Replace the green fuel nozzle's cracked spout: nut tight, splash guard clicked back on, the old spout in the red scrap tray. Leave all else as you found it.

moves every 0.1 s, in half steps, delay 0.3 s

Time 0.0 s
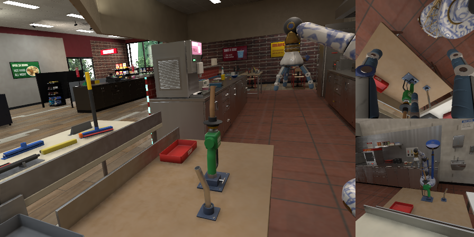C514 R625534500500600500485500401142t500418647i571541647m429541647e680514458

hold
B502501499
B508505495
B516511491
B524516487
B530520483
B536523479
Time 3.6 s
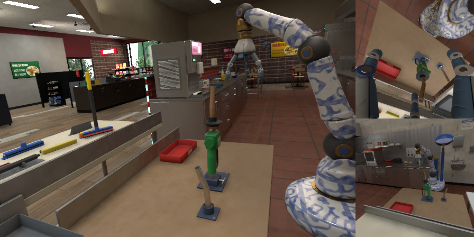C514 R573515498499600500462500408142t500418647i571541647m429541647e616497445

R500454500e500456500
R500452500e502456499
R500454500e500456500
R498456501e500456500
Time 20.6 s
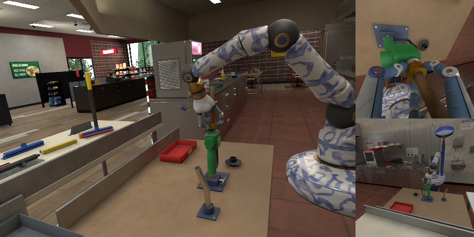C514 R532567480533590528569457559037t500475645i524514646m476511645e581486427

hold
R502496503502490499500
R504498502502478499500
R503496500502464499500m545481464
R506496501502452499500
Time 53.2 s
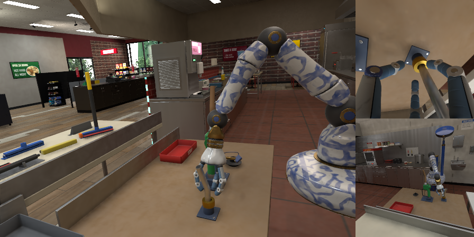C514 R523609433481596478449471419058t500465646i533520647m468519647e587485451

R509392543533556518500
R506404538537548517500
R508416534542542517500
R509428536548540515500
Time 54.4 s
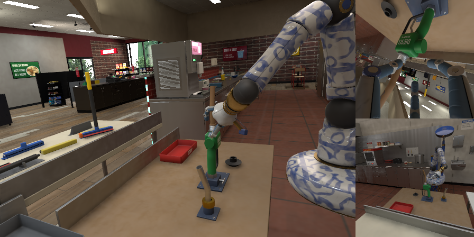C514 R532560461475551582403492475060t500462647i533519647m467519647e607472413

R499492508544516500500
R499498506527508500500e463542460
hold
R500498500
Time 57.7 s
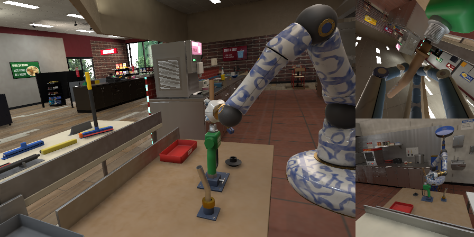C514 R531547480490513599401498490013t500478647i508508642m495508642e593481406

R436556589458502523500
R437558590459502525500
R439562589462502526500t500526486i496484494m502482494
R440564591464500526500
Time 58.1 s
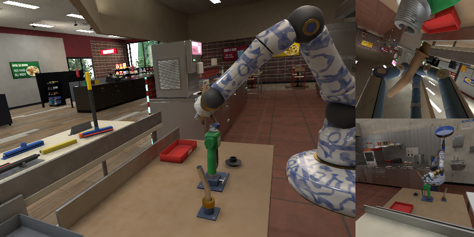C514 R519556497490542590402481498013t500477647i508507642m494507643e586483418

R440564591466500528500i498484494m501482494
R441564592467500529500
R443564591468498531500
R443566591471498531500
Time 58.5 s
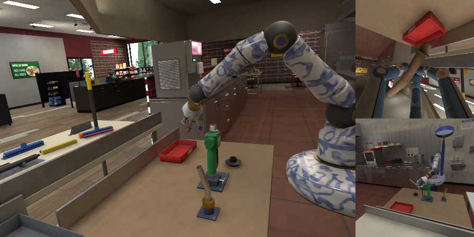C514 R505570515483562576407464508013t500477647i508507643m494507643e576491435

R443568591472498530500
R443568591472498530500
R446568589472496533500t500527485i499484495m500483495
R450570584473496534500
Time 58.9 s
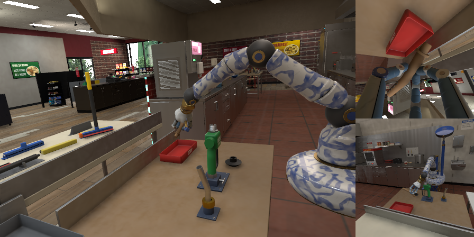C514 R492584534469573561416448519013t500477647i508507642m494507643e572504459

R462562567478498531500
R476550545483498527500
R487532522490498517500
R496514508496498508500
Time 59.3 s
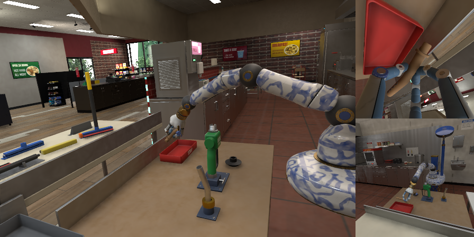C514 R481596550454575547427437528013t500477647i508507643m494507643e574521478

hold
hold
R505524494499496496500
R511548487499492488500
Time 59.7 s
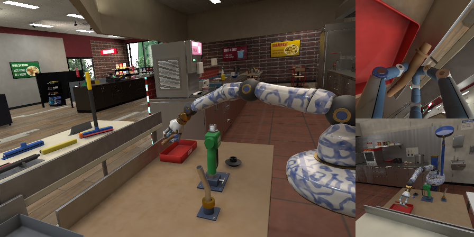C514 R477603557444572541435431533013t500477647i508507643m494507643e576534487

R512562489499492488500
R507560492500494493500
R502556496
R500546497
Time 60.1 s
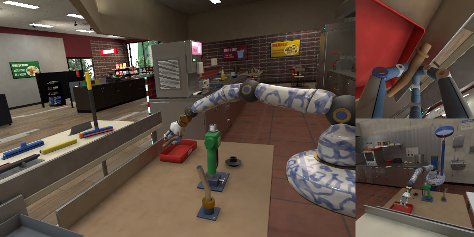C514 R479610555446575538431435531013t500477647i508507643m494507643e576538487

R502534499
R500522500
R500512500
hold
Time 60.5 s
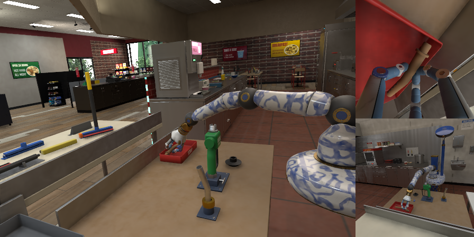C514 R480620554447576537429436530013t500477647i508507643m494507643e575544487

hold
hold
R500496500t500522490i497491497m502490497
R502492499t500508497i500496499m500496499
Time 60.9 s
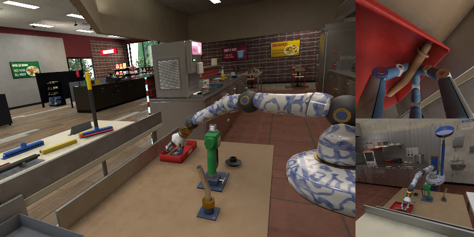C514 R480624554447576537429436530013t500477647i508507643m494507643e575546487

R502488499t500499500i501500500m499500500
R502484499t500498500m499500500
R503466498t500499500i502500500m498500500
R508446497t500499499i503501500m498501500
R509428496t500496499i508504501m492504501
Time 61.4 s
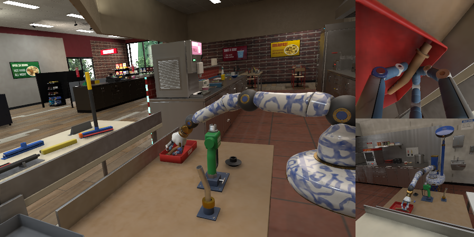C514 R480621554447576537429436530016t500474647i509508643m493508643e575544487

R508424487499500498500t500490500i515508503m483508503
R504438455495492496500t500490500i517508503m481508503
R498458420492482493500t500495500i513506502m485506502
R497474394491476491500i508503501
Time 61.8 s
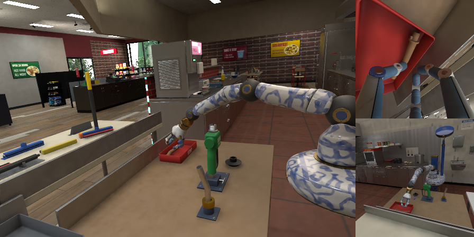C514 R481608553447576537429436530030t500469647i516511644m486511644e578531487

R496484379493474490500t500501500i504502501
R500488374493474490500m498501500
R502488374494474492500e516450481
R507490374494472492500e517456483
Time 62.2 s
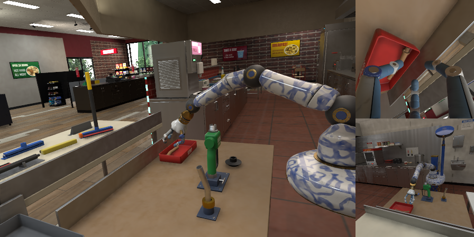C514 R481601532446580525422441521052t500464647i529517646m471517646e581516483

R510490374494470492500
R514492373494468492500
R521494376494466492500
R528496378495464494500
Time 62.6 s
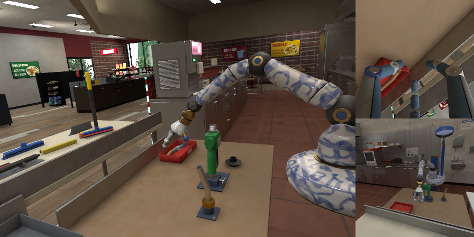C514 R482599508447584514417446509054t500465647i530517647m470518646e583507479

R533496379497462492500
R541498381497458492500
R551502386497456492500
R560508392497454492500
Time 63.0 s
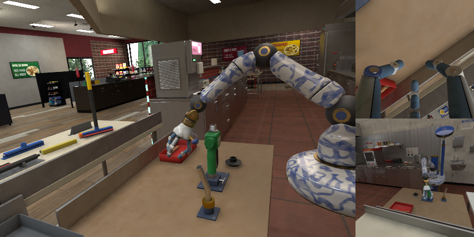C514 R489597478450587498414450486054t500465647i530517647m470518646e588498474

R566512397499452491500
R575516403500448493500
R583520410500444493500
R585526420500442493500
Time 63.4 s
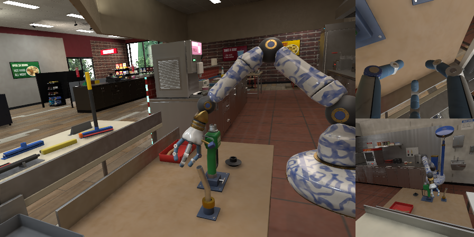C514 R500598457457589484420454462054t500465647i530517647m470518646e591495474

R575530430500440493500
R551524451499450496500e500536537
R528516470498462497500
R511508487499480498500
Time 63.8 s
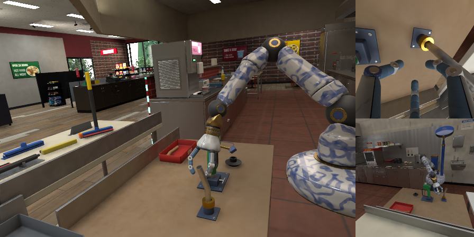C514 R519604437473591469443459429054t500465647i530517647m470518646e596496479

R501504494
hold
hold
R492510486t500503500i497498500m502499500
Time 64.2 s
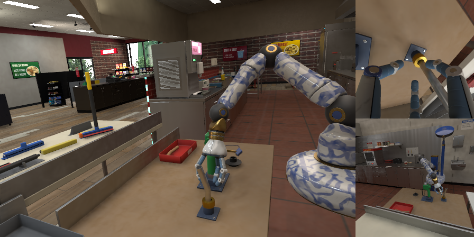C514 R523606433480591465455459420054t500465647i530517647m470518646e595500483

R483518470t500505500i496497500m504497500
R478522464t500505500i496497500
R481520467t500505500i495497500m504498500
R484512472t500505500i495498500m504498500
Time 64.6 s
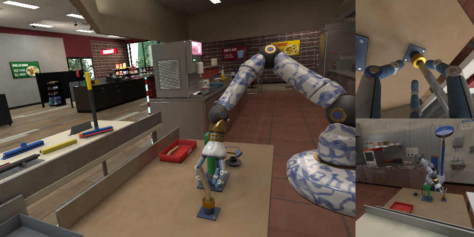C514 R522608431480591465455459421051t500466647i528517647m471517646e593501483

R487506479t500505500i495498500m504498500
R495502489t500505500i495497500m504498500
Rt500505500i496497500m504498500
R500500500t500505500i495497500m504498500
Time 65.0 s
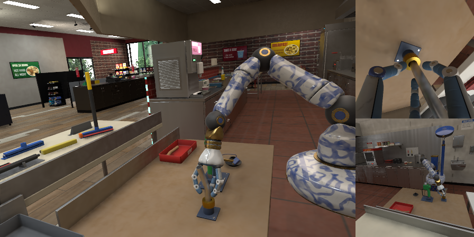C514 R518611424480591465455459420039t500473647i523513647m476514646e586503478

Rt500505500i495497500m504498500
Rt500505500i495497500m504497500
Rt500505500i495497500m504497500
Rt500500499i497498499m504497500
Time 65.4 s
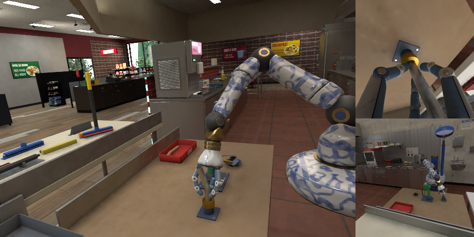C514 R518612423480591465455459420026t500480647i517510647m481512646e585503477

Ri500500499m502499500
Rt500509496i489494494m509495495
Rt500517493i480489488m518490489
R500496500i480489488m518490489
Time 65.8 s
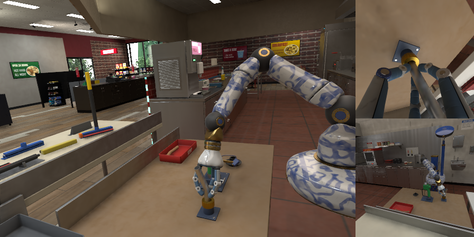C514 R518612423480591465455459420021t500481646i515508647m483509647e585503477

R500480500
R500460500m518490489
R500444500
R501434502500508500500
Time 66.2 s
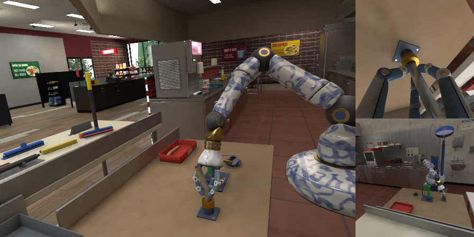C514 R518610423480591465455460420016t500485646i513508646m485509646e586502477

R504430512500532500500
R508430521500554500500t500516491i478488486m520490488
R512432533500566500500t500518490i476487484m522488486
R515434544500568500500t500520489i474486482m525487484
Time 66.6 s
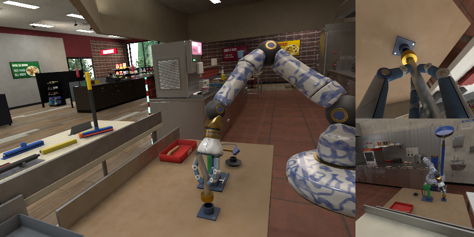C514 R518599423478591466451460423016t500484646i513507646m485508646e590497476

R517432554500568500500
R519432556500568500500
R519432560500568500500
R519430563500568500500
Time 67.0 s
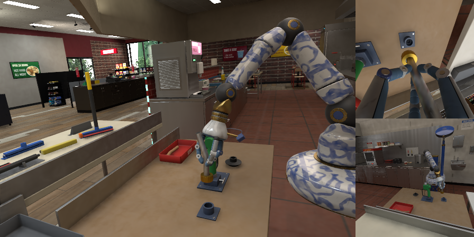C514 R521583434463591483418460460015t500485646i513507646m485508646e607477459

R518430566500568500500
R517432564500568500500
R517434564502568499500
R518434566502568499500
